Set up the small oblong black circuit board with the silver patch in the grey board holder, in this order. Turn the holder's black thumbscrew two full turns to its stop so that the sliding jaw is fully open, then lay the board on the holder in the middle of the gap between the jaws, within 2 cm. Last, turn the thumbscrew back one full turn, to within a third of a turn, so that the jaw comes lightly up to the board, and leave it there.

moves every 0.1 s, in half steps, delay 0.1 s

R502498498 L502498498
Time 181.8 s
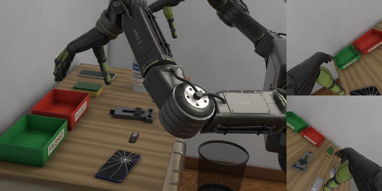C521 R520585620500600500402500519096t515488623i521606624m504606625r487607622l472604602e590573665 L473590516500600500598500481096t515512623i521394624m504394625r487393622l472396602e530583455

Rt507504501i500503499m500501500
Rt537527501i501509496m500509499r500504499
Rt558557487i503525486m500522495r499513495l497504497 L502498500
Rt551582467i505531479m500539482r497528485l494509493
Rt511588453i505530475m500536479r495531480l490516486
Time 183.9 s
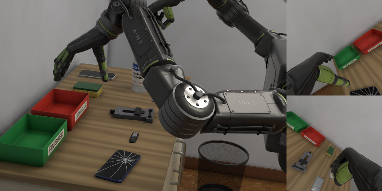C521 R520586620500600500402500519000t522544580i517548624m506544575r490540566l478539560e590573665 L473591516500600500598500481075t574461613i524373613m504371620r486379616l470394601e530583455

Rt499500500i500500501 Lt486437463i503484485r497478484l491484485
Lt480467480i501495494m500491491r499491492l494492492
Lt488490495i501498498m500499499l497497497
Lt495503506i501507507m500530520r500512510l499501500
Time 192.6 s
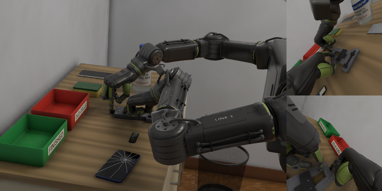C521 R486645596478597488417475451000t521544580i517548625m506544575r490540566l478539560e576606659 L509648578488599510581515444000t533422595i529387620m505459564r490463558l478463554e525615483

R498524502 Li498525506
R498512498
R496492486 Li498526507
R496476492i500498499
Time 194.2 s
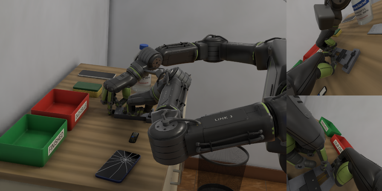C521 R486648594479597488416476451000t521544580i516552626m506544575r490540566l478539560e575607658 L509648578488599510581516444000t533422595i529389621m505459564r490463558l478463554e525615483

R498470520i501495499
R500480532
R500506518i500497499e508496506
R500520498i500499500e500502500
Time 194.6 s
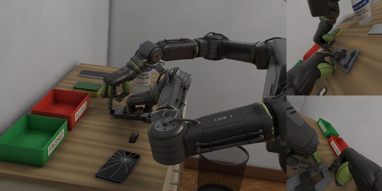C521 R486644598479597488416476451000t521544580i517548625m506544575r490540566l478539560e577606659 L509647578488599510581516444000t533422595i529389621m505459564r490463558l478463554e525615483

R498516490i500498500e498504498 Li497531505
R500516488
R500520490i500501500
R502524496
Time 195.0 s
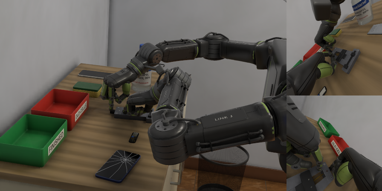C521 R485645596478597487417475451000t521544580i517546624m506544575r490540566l478539560e576606659 L509647578488599510581516444000t533422595i529389621m505459564r490463558l478463554e525615483

R502528500
R500520496
R498500486 Li496531506
R498478494
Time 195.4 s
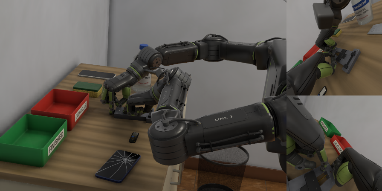C521 R486648594479597488416476451000t521544580i518547624m506544575r490540566l478539560e575607658 L509647578488599510581516444000t533422595i529390621m505459564r490463558l478463554e525615483

R498468522i500501500 Li497531505
R500482532i500501500
R500508516
R498520498i500501500
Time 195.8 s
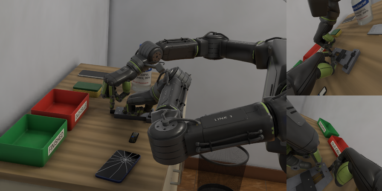C521 R486644598479597488416476451000t521544580i518545624m506544575r490540566l478539560e577606659 L509647578488599510581516444000t533422595i528390621m505459564r490463558l478463554e525615483

R498514490
R500518490i499504502
R500522490i499505502
R500526494i499503501
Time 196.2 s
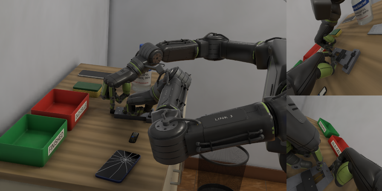C521 R486645596478597487417475451000t521544580i518546624m506544575r490540566l478539560e576606659 L509647578488599510581516444000t533422595i529390621m505459564r490463558l478463554e525615483

R500528500i499503501
R498516498 Li497531506
R496496486
R498478492 Li497530506
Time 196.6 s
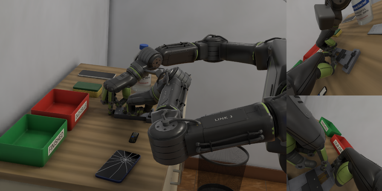C521 R486648594479597488416476451000t521544580i517550625m506544575r490540566l478539560e575607658 L509647578488599510581516444000t533422595i529390621m505459564r490463558l478463554e525615483

R500470522i500499500
R500480534i500498499 Li497530505
R498506516e508496506
R498520496e498502498
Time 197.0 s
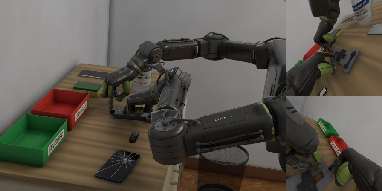C521 R486644598479597488416476451000t521544580i517547624m506544575r490540566l478539560e577606659 L509647578488599510581516444000t533422595i529390621m505459564r490463558l478463554e525615483

R498516490i500501501e496506496
R500518490i500502501e496506496
R500520492
R500524496i500501500
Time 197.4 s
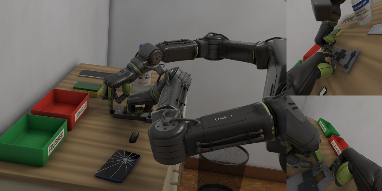C521 R486645596478597487417475451000t521544580i517548625m506544575r490540566l478539560e576606659 L509647578488599510581516444000t533422595i529390621m505459564r490463558l478463554e525615483

R500526502i500499500
R498514498i500498499
R496492486i500494498
R498468488
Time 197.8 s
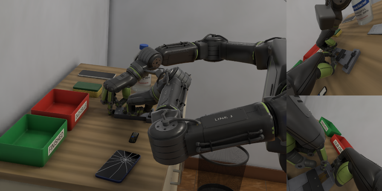C521 R486648594479597488416476451000t521544580i517548625m506544575r490540566l478539560e575607658 L509647578488599510581516444000t533422595i529390621m505459564r490463558l478463554e526615483

R500444508i500498500
R500448520i500501501 Li497530505
R500472512
hold
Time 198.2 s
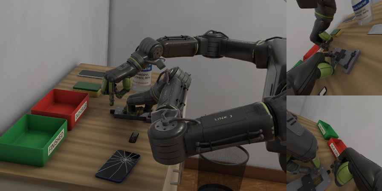C521 R486638596479597488416476451000t521544580i517547624m506544575r490540566l478539560e576603659 L509647578488599510581516444000t533422595i529390621m505459564r490463558l478463554e525615483

R498500500
R498500500i500501500
R498508504 L506538492484502486500
R498524510
R498536510i500498500
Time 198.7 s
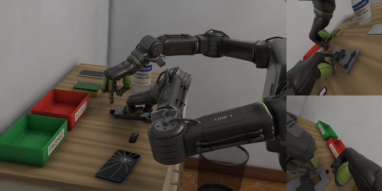C521 R486640597479597488416476451000t521544580i518548624m506544575r490540566l478539560e576604659 L509647578488599510581516443000t533422595i529390621m505459564r490463558l478463554e525615483

R498536502
R500524494
R500514490i500501500
R500514490
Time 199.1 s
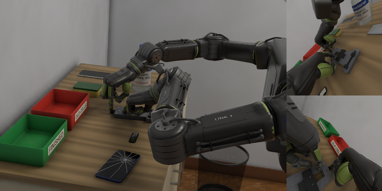C521 R486645597478597488417475451000t521544580i517547624m506544575r490540566l478539560e577606659 L509647578488599510581516444000t533422595i529390621m505459564r490463558l478463554e525615483

R502518492
R502522494i499503501
R500522500i499504501
R498512496i499503501e496498498
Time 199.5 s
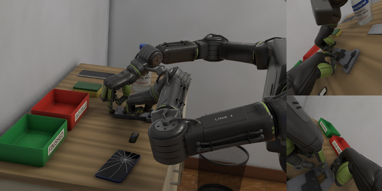C521 R486648595479597488417476450000t521544580i517551625m506544575r490540566l478539560e576608658 L509647578488599510581516443000t533422595i529390621m505459564r490463558l478463554e525615483

R496492484e490490496
R496476492i501495499
R498468522i501495499
R500482532
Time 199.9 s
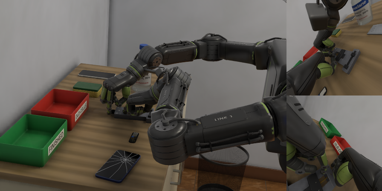C521 R486645594479597488416476451000t521544580i517550625m506544575r490540566l478539560e576605659 L509647578488599510581516443000t533422595i529390621m505459564r490463558l478463554e525615483

R500506516
R500520498
R500514490 Li497529504
R500514488
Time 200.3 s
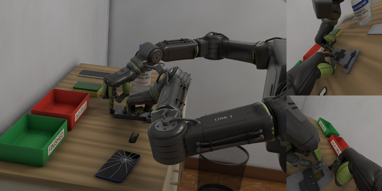C521 R486645597478597488417475451000t521544580i517547624m506544575r490540566l478539560e577606659 L509647578488599510581516444000t533422595i529390621m505459564r490463558l478463554e525615483

R500518490
R500522496
R500524500i499501500 Li497530505
R500516496 Li497531505
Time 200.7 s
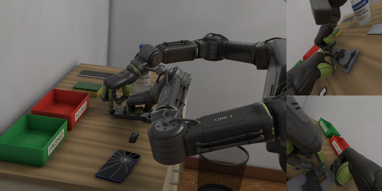C521 R486647595479597487417475451000t521544580i517549625m506544575r490540566l478539560e576607658 L509647578488599510581515443000t533422595i529390621m505459564r490463558l478463554e525615483

R498496486
R498468488i500501500
R500442508i500502501 Li497531505
R500446520i500502501
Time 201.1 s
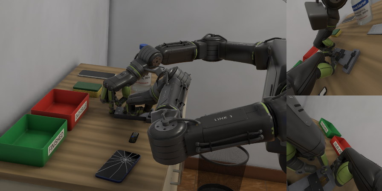C521 R486642594479597488416476451000t521544580i518546624m506544575r490540566l478539560e575605658 L509647578488599510581516443000t533422595i529390621m505459564r490463558l478463554e525615483

R500472514 Li497531506
hold
Li497530506
hold
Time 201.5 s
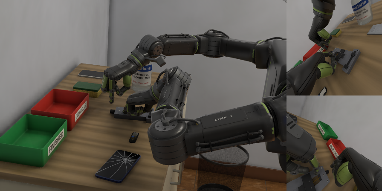C521 R486638596479597488416476451000t521544580i517548625m506544575r490540566l478539560e576603659 L509647578488599510581516444000t533422595i529390621m505459564r490463558l478463554e525615483

Li498529505
hold
hold
hold
R496502500
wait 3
R498500500t500500502i499502501
Rt500499515i498515503
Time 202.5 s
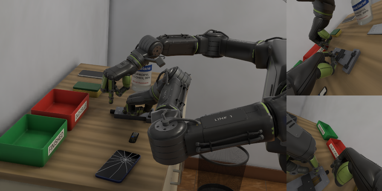C521 R485638596479597488416476451000t521544582i517549625m506544575r490540566l478539560e576603659 L509647578488599510581516444000t533422595i529390621m505459564r490463558l478463554e525615483

Rt497484537i497535504
Rt495456541i498547501l501500500 Li497529505
Rt495450528i499545497
Rt497460508i500528495
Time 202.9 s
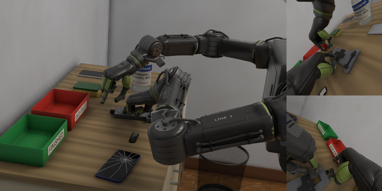C521 R485638596479597488416476451055t516501626i515598626m506544575r490540566l478539560e575603659 L509647578488599510581516444000t533422595i529390621m505459564r490463558l478463554e525615483

Rt499480498
Rt500492498
hold
hold
hold
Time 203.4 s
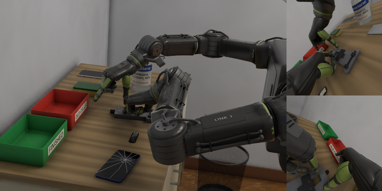C521 R485638596479597488416476451072t515488623i515606624m506544575r490540566l479539560e575603659 L509647578488599510581516444000t533422595i529390621m505459564r490463558l478463554e525615483

Rt500510501i501490502 L502520498
L496500502
Rt500507501i500492501 L488476506i497528505
R502496498t500503501i500496501 L486458506i497524503
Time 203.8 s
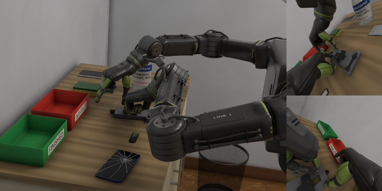C521 R485639596479597488416476451057t515498624i515596626m506544575r490540566l479539560e576603659 L507644579492599506581511443000t533422595i527408626m505459564r490463558l478463554e524612485

R506482492502492498500t500512501i500488501m500500497r500501498l500500498 L490448494i499508501
R510466482504482498500t500504500i500496500m500500499r500500499l501500500 L496446474498500498500i501484498e494466486
R519458456508470496500t500510500i500491500m500500498r500500498l501500498 L493448436500500500500i502478496e497470444
R531460432510460492500t500494499i500507499m500500502r500500501l500500501 L489450402i502480496e503476408
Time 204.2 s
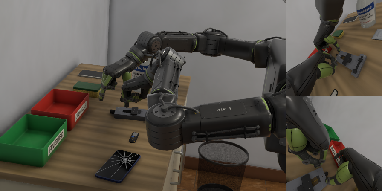C521 R488632590484598489425480436044t515506625i515587626m506544573r490540565l479539558e573600657 L505632570493600504582508443000t533422595i528399624m505459564r490463558l478463554e523606481

R537470416512454492500i500507499r500500501l500500501 L488458382502500502500i501488496e515488388
R541482413512454492500 L488466378i501494498e525490384
R541498415510454492500e459490457 L488476378502502502500e538490382
R541508417510454492500 L488480378502502502500
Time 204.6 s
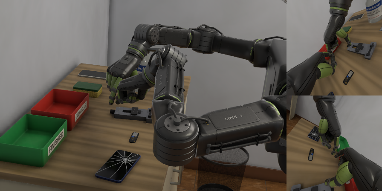C521 R496630574492599492448490415055t515499624i515595625m506544575r490540566l479539560e564597649 L502626547492599506581510442000t533422595i529391622m505459564r490463558l478463554e529603455

R539520419510454492500 L486484378502500502500
R539536421510456492500 L486490378502500502500
R529546438508464494500 L487492390
R521552460506474496500 L491494406500500502500
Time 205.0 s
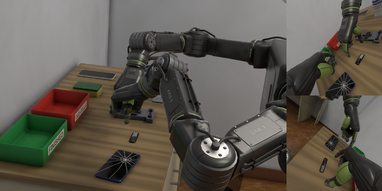C521 R504638557499600499479499402055t515499624i515595625m506544575r490540566l479539560e555600638 L499624518490599508581513442000t533422595i529390621m505459564r490463558l478463554e545602432

R512542482 L495496436
R506528494 L496496462500500502500
R502512502500500500500 L498498484
hold
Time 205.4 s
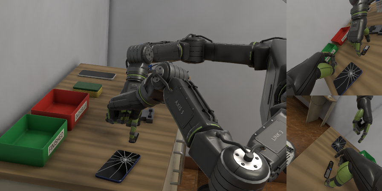C521 R505644555500600500483500402055t515499624i515595625m506544575r490540566l479539560e554603636 L498624511489599508580514442000t533422595i529390621m505459564r490463558l478463554e553601425

hold
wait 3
R504496502 L504498506
hold
hold
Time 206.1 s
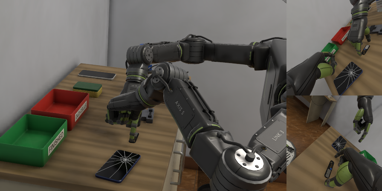C521 R506644555500600500483500402055t515499624i515595625m506544575r490540566l479539560e554603636 L498624511489599508581514442000t533422595i529390621m505459564r490463558l478463554e552601425

hold
hold
R502502502
R502504500
R500506500498502500500
